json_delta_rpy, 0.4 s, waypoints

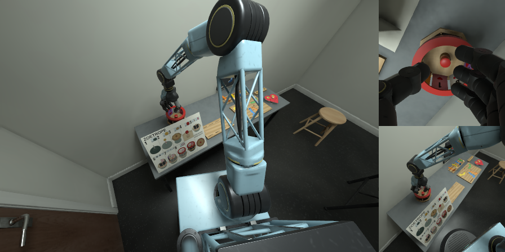R 683 226 243, 2 0 -100, 61 79 1, 32, tips 0 -29 176, 30 26 178, 0 27 178, -30 26 178. Camera 12 193 918, 59 -8 -81, -14 -99 0

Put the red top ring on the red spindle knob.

{"arm": {"position": {"x": -8.3, "y": -2.4, "z": 5.2}, "rotation": {"roll": -0.1, "pitch": 1.0, "yaw": 0.0}, "thumb": {"thumb_x": 0.0, "thumb_y": -0.3, "thumb_z": -0.1}, "index": {"index_x": 0.0, "index_y": 0.4, "index_z": 0.1}, "middle": {"middle_x": 0.0, "middle_y": 0.4, "middle_z": 0.1}, "ring": {"ring_x": 0.0, "ring_y": 0.2, "ring_z": 0.0}}}
